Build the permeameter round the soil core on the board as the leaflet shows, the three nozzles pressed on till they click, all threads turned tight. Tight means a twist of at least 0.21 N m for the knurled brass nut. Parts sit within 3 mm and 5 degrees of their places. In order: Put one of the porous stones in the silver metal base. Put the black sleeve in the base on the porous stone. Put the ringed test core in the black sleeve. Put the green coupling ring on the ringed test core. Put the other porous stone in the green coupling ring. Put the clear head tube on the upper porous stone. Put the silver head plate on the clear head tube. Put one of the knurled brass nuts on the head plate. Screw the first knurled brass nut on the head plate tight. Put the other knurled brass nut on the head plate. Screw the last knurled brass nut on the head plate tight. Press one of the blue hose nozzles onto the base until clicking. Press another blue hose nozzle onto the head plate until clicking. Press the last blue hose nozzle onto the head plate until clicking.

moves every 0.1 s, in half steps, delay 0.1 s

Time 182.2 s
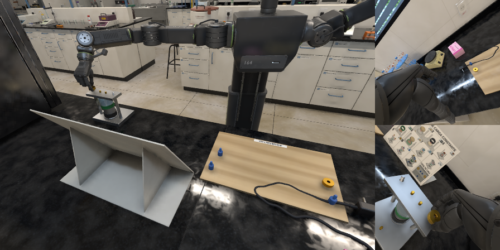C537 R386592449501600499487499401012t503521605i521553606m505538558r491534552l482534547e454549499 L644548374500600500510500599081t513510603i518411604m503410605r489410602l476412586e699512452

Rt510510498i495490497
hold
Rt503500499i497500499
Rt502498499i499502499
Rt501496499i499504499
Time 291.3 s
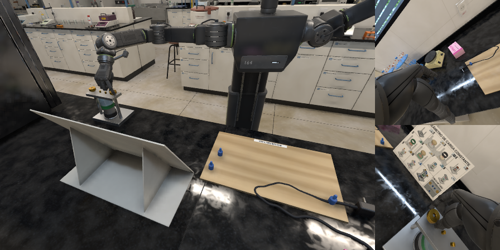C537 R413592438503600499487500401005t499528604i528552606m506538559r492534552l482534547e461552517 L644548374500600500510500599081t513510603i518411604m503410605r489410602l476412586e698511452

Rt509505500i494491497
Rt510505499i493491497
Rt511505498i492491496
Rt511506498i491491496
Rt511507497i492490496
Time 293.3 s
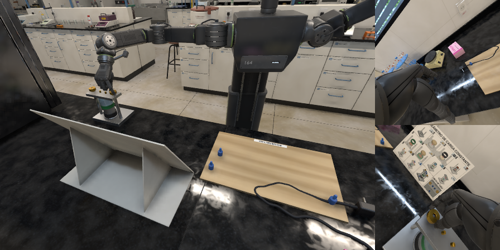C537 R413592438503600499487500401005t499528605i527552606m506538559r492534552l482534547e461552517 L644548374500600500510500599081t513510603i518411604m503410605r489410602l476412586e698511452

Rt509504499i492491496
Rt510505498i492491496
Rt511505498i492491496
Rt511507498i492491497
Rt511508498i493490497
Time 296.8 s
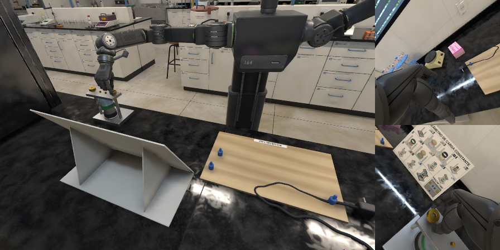C537 R413592438503600499487500401015t499520605i526557606m506538559r492534552l482534547e461552517 L644548374500600500510500599081t513510603i518411604m503410605r489410602l476412586e698511452

Rt508511500i494489498
Rt509510499i493488497
Rt509505500i494491497
Ri494491497
Rt510504499i493491496
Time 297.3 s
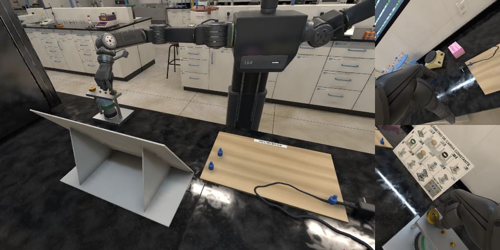C537 R413592438503600499487500401005t499528604i527552606m506538559r492534552l482534547e461552517 L644548374500600500510500599081t513510603i518411604m503410605r489410602l476412586e698511452

Rt510504498i492491496
Rt512505498i492491496
Rt512506498i493491497
R503498504t511508498i494490497
Rt510510497
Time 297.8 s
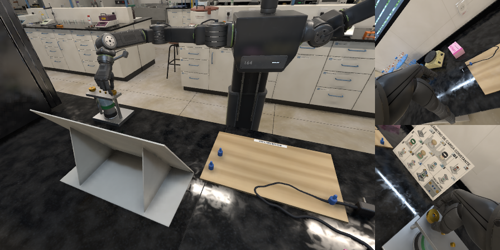C537 R413592438503600499487500401012t506522604i518556606m506538559r492534552l482534547e461552517 L644548374500600500510500599081t513510603i518411604m503410605r489410602l476412586e698511452

hold
Rt503498500i498502500
Rt502495500i499504500
Rt500495500i500504500
Rt494498500i506502500
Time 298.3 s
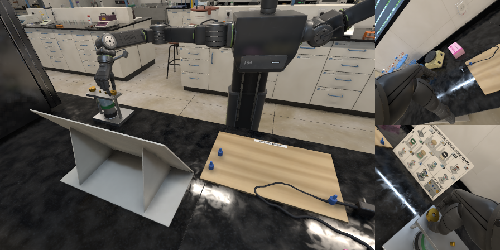C537 R413592438503600499487500401017t513518604i512558606m506538559r492534552l482534547e461552517 L644548374500600500510500599081t513510603i518411604m503410605r489410602l476412586e698511452

Rt487502500i513497500
Rt484507500i515493500
Rt489508500i510492500
Rt497509500i502492499
Rt505511500i495490498
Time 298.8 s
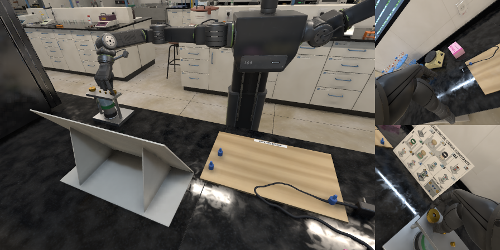C537 R413592438503600499487500401013t497521605i528555606m506538559r492534552l482534547e461552517 L644548374500600500510500599081t513510603i518411604m503410605r489410602l476412586e698511452

Rt509511499i493488497
Rt509506500i494490498
Ri494491497
Rt509505499i493491496
Rt510505498i492492496
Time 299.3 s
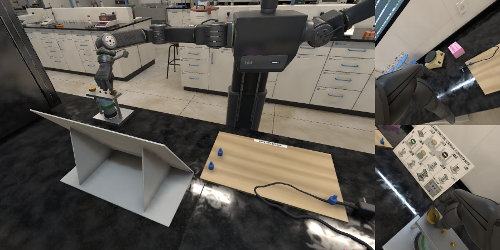C537 R413592438503600499487500401006t500526605i526552606m506538559r492534552l482534547e461552517 L644548374500600500510500599081t513510603i518411604m503410605r489410602l476412586e698511452

Rt511506498i492491496
Rt512507498i493491497
Rt511508498i494490497
Rt510510497i495489497
Ri497489497
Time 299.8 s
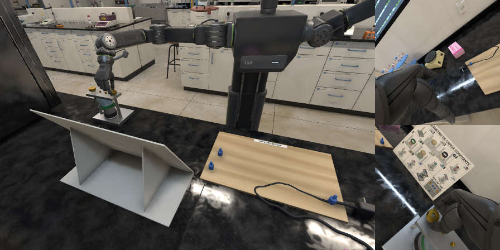C537 R413592438503600499487500401014t508521605i517556606m506538559r492534552l482534547e461552517 L644548374500600500510500599081t513510603i518411604m503410605r489410602l476412586e698511452

Rt504499500i498500500
Rt502496500i499503500
Rt501496500i500504500
Rt496497499i504503499
Rt489501500i510499500
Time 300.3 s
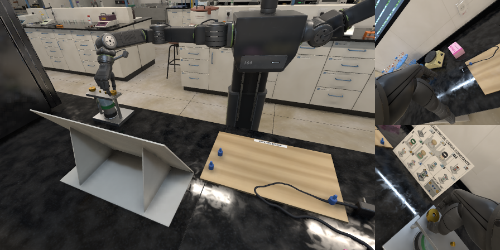C537 R413592438503600499487500401019t514517605i512559606m506538559r492534552l482534547e461552517 L644548374500600500510500599081t513510603i518411604m503410605r489410602l476412586e698511452

Rt484505500i514495500
Rt486508500i512493500
Rt494509500i506492500
Rt503510500i499490499
Rt509511499i494488497
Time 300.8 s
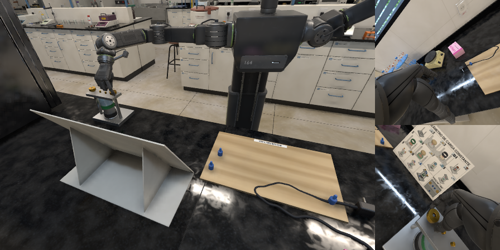C537 R413592438503600499487500401011t496523605i528554606m506538559r492534552l482534547e461552517 L644548374500600500510500599081t513510603i518411604m503410605r489410602l476412586e698511452

Rt510507500i493490497
hold
Rt508505500i493491497
Rt510505499i493492497
Rt510505498i492492496
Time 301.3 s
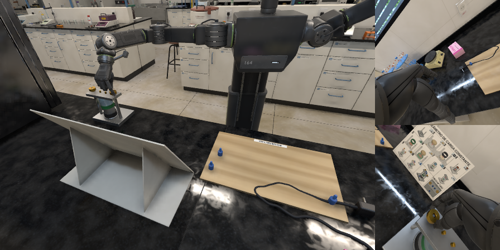C537 R413592438503600499487500401007t501526605i526552606m506538559r492534552l482534547e461552517 L644548374500600500510500599081t513510603i518411604m503410605r489410602l476412586e698511452

Rt511506497i492491496
Rt511508497i493490496
Rt510509498i494490497
Rt509511497
Rt504500500i497500500
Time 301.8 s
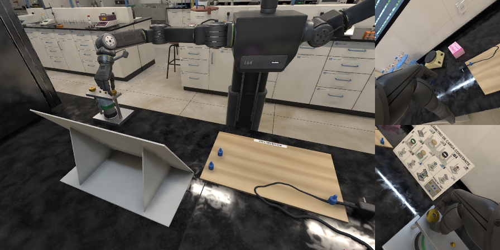C537 R413592438503600499487500401014t509520604i515556606m506538559r492534552l482534547e461552517 L644548374500600500510500599081t513510603i518411604m503410605r489410602l476412586e698511452

Rt503498500i499502500
Rt502496500i500504500
Rt499497500i502503500
Rt492499500i508501500
Rt485503500i513496500
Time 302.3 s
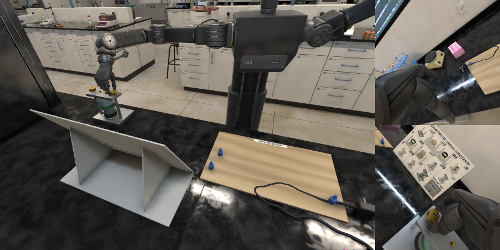C537 R413592438503600499487500401020t514517605i513560606m506538559r492534552l482534547e461552517 L644548374500600500510500599081t513510603i518411604m503410605r489410602l476412586e698511452

Rt484507500i514493500
Rt490509499i508492499
Rt500510500i501491499
Rt507511500i495489498
Rt509510499i493488497
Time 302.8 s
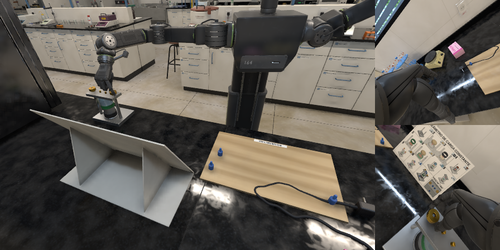C537 R413592438503600499487500401008t497525604i529553606m506538559r492534552l482534547e461552517 L644548374500600500510500599081t513510603i518411604m503410605r489410602l476412586e698511452

Rt508505499i493491497
Rt509505499
Ri493492496
Rt510505499i493492497
Rt511506498i492491496
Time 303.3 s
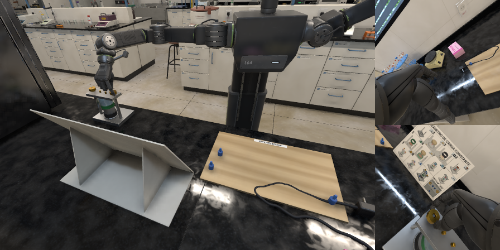C537 R413592438503600499487500401008t501525604i525553606m506538559r492534552l482534547e461552517 L644548374500600500510500599081t513510603i518411604m503410605r489410602l476412586e698511452

Rt511507498i492491497
Rt511508498i493490497
Rt510510497i495489497
hold
Rt503499500i498501500
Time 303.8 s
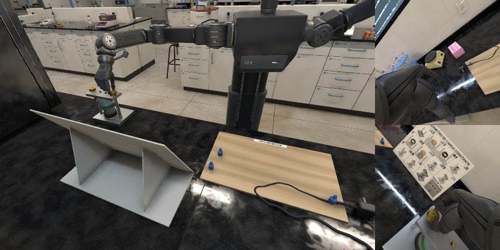C537 R413592438503600499487500401015t511520605i514556606m506538559r492534552l482534547e461552517 L644548374500600500510500599081t513510603i518411604m503410605r489410602l476412586e698511452

Rt502496500i500504500
Rt500496500
Rt495498500i505502500
Rt487502500i511498500
Rt484506500i515494500
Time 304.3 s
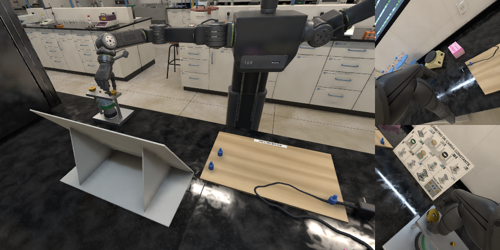C537 R413592438503600499487500401020t513516605i514560606m506538559r492534552l482534547e461552517 L644548374500600500510500599081t513510603i518411604m503410605r489410602l476412586e698511452

Rt488508500i511492500
Rt496509499i504492499
Rt504510499i497490498
Rt508511499i493488497
Rt509506500i493490497
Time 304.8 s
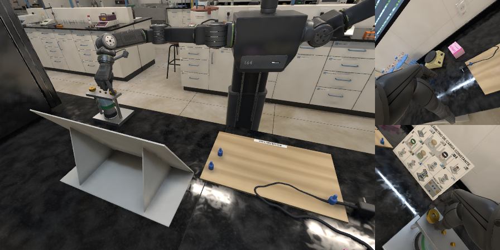C537 R413592438503600499487500401006t498527604i528552606m506538559r492534552l482534547e461552517 L644548374500600500510500599081t513510603i518411604m503410605r489410602l476412586e698511452

hold
Rt509504500i493491497
Rt510505499i493491497
Rt511505498i492491496
Rt511507498i492491496
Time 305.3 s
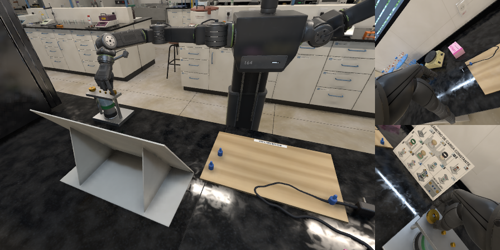C537 R413592438503600499487500401009t502525605i524554606m506538559r492534552l482534547e461552517 L644548374500600500510500599081t513510603i518411604m503410605r489410602l476412586e698511452

Rt511508497i493490496
Rt510510498i494489497
Rt508511497i497489497
Rt504500500i498500500
R502498502t502497500i499503500
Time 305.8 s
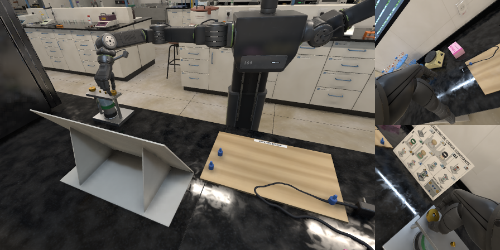C537 R413592438503600499487500401015t512520605i513557606m506538559r492534552l482534547e461552517 L644548374500600500510500599081t513510603i518411604m503410605r489410602l476412586e698511452

Rt501496500i499504500
Rt497497499i502502499
Rt490500499i509500499
Rt485504500i514495500
Rt485508500i513493500
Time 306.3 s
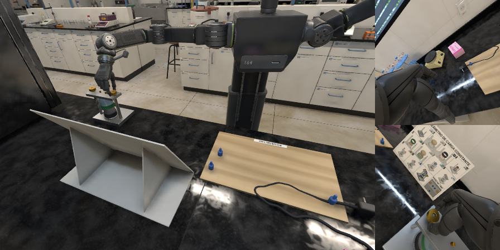C537 R413592438503600499487500401020t510516604i515560605m506538559r492534552l482534547e461552517 L644548374500600500510500599081t513510603i518411604m503410605r489410602l476412586e698511452

Rt492509500i507492500
Rt501510500i500491499
Rt508511500i495489498
Rt509510499i493488497
Rt509505499i494491497
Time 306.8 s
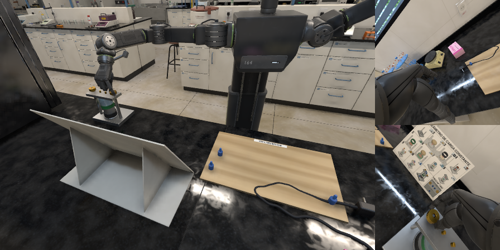C537 R413592438503600499487500401005t499527605i528552606m506538559r492534552l482534547e461552517 L644548374500600500510500599081t513510603i518411604m503410605r489410602l476412586e698511452

Ri494491497
Rt510504499i493491497
Rt510504499i492492497
Rt511505498i492492496
Rt512507498i493491496
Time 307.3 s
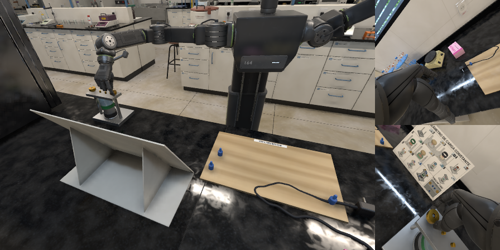C537 R413592438503600499487500401009t502525604i523554606m506538559r492534552l482534547e461552517 L644548374500600500510500599081t513510603i518411604m503410605r489410602l476412586e698511452

Rt512508498i494490497
R503498504
Rt508510497i498489497
Rt504498500i498501500
Rt503495500i498504500
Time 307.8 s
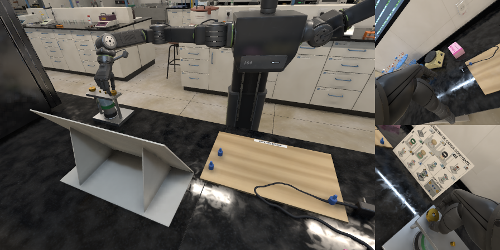C537 R413592438503600499487500401014t511521605i513557606m506538559r492534552l482534547e461552517 L643548374500600500510500599081t513510603i518411604m503410605r489410602l476412586e698511452

Rt501496500i500504500
Rt493498500i506502500
Rt487502500i513497500
Rt484507500i515493500
Rt489508500i510492500
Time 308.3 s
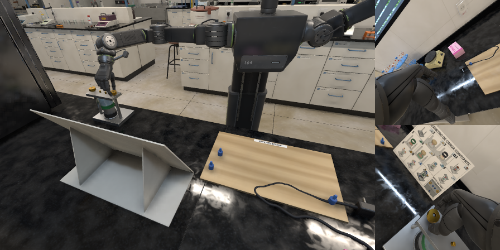C537 R413592438503600499487500401020t507517605i519560606m506538559r492534552l482534547e461552517 L644548374500600500510500599081t513510603i518411604m503410605r489410602l476412586e698511452

Rt497509500i502491499
Rt506511500i496490498
Rt509511499i493488497
Rt509506499i493490497
hold
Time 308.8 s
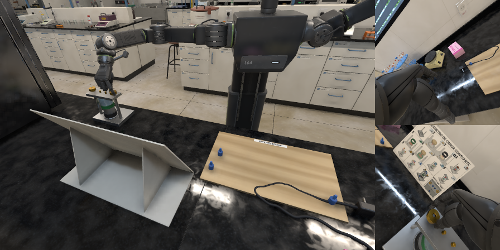C537 R413592438503600499487500401005t499527605i527552606m506538559r492534552l482534547e461552517 L644548374500600500510500599081t513510603i518411604m503410605r489410602l476412586e698511452

Rt509504499i493491496
Rt510504499i493491496
Rt511505498i492492496
Rt511506498i492491496
Rt511508498i493490497
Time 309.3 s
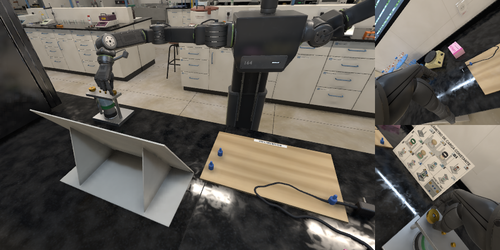C537 R413592438503600499487500401010t503524604i522555606m506538559r492534552l482534547e461552517 L644548374500600500510500599081t513510603i518411604m503410605r489410602l476412586e698511452

Rt510509498i495489497
hold
Rt504499500i499500500
Rt503496500i500503500
Rt502495500i500504500
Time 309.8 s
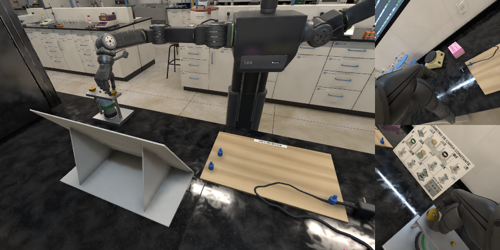C537 R413592438503600499487500401015t512520605i512557606m506538559r492534552l482534547e461552517 L644548374500600500510500599081t513510603i518411604m503410605r489410602l476412586e698511452

Rt496497500i503502500
Rt489500500i510499500
Rt484505500i515495500
Rt486508500i513493500
Rt494509499i506492499
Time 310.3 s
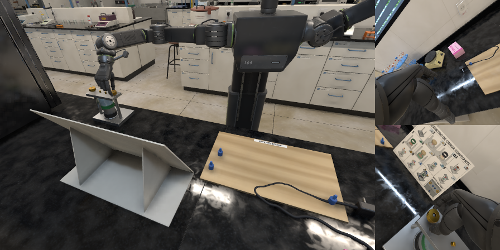C537 R413592438503600499487500401019t504517605i522558606m506538559r492534552l482534547e461552517 L644548374500600500510500599081t513510603i518411604m503410605r489410602l476412586e698511452

Rt503511499i498490498
Rt508511499i493488497
Rt509506500
Ri493491497
Rt509504500
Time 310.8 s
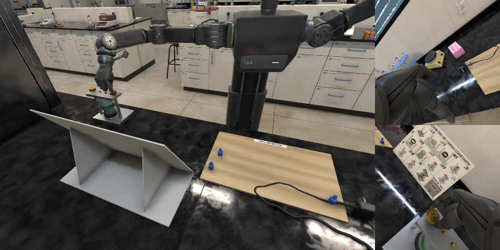C537 R413592438503600499487500401005t500527604i527552606m506538559r492534552l482534547e461552517 L644548374500600500510500599081t513510603i518411604m503410605r489410602l476412586e698511452

Rt510505499i493492497
Rt510506498i492492496
Rt511506498i492491497
Rt511507498i492490497
Rt511509498
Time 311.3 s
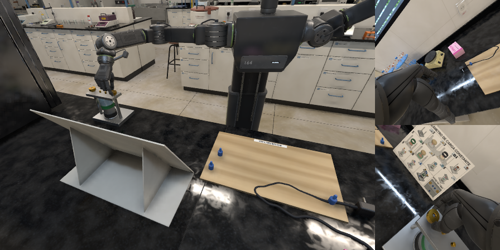C537 R413592438503600499487500401012t506522604i519556606m506538559r492534552l482534547e461552517 L644548374500600500510500599081t513510603i518411604m503410605r489410602l476412586e698511452

hold
Rt505500500i498499500
Rt503497499i498502499
Rt503495499i498504499
Rt500497499i501503499
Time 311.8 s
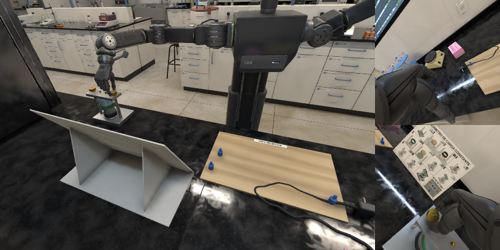C537 R413592438503600499487500401017t512518604i512558606m506538559r492534552l482534547e461552517 L644548374500600500510500599081t513510603i518411604m503410605r489410602l476412586e698511452

Rt492499500i507501500
Rt486504500i514496500
Rt484507500i514493500
Rt490508500i508492500
Rt499509500i501491499
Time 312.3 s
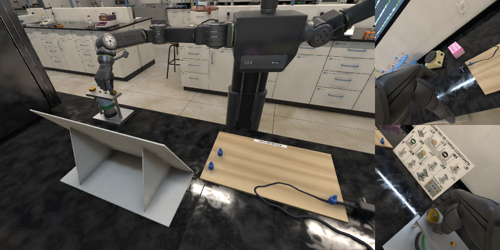C537 R413592438503600499487500401014t498520604i527556605m506538559r492534552l482534547e461552517 L644548374500600500510500599081t513510603i518411604m503410605r489410602l476412586e698511452

Rt507511500i495489498
Rt509511499i493488497
Rt508505500i493490498
Rt509505500i494491497
Ri493491497
Rt510504499i492491496
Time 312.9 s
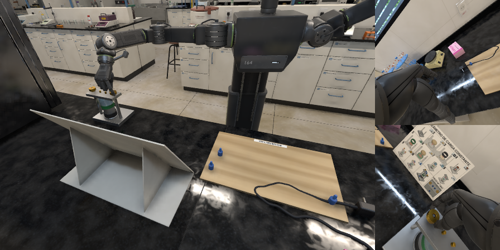C537 R413592438503600499487500401006t500527604i526553606m506538559r492534552l482534547e461552517 L644548374500600500510500599081t513510603i518411604m503410605r489410602l476412586e698511452

Rt511505498i492491496
Rt513505498i493491496
Rt513507498i494490497
Rt512508498i495490497
Rt511508498
